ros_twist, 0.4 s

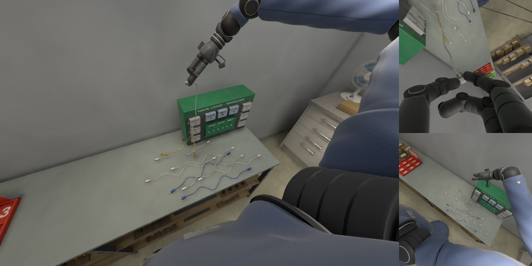R 690 -231 644, 7 68 -73, -79 49 38, 0, tips 0 -22 168, 15 3 174, -15 -25 119. Base. Head -24 47. Camera 129 -41 926, 62 -27 -73, -40 -92 0

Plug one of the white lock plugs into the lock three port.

twist: {linear: {x: -0.010, y: -0.066, z: 0.085}, angular: {x: 0.03, y: -0.01, z: -0.15}}
gripper: {position: 0.000}
thumb: {thumb_x: 0.000, thumb_y: 0.000, thumb_z: 0.000}
index: {index_x: 0.000, index_y: 0.000, index_z: 0.000}
middle: {middle_x: 0.000, middle_y: 0.000, middle_z: 0.000}
cmd_vel: {linear: {x: 0.000, y: 0.000}, angular: {z: 0.000}}
head: {pan: 0.00, tilt: 0.00}
